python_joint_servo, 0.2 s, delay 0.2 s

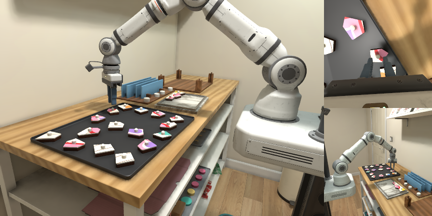R joints -15 47 78 1 54 -45, 679 171 941, 0 1 -100, 87 -50 0, 26. Torso joints 538. Base. Camera 107 847 1200, 42 -85 -31, -89 -45 4
arm.servo_j([-0.266, 0.829, 1.368, 0.010, 0.944, -0.789])
arm.gripper.move(0.026)
torso.move(0.538)
base.move(0.000, 0.000, 0.000)

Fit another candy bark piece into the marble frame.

arm.servo_j([-0.266, 0.861, 1.377, 0.010, 0.903, -0.790])
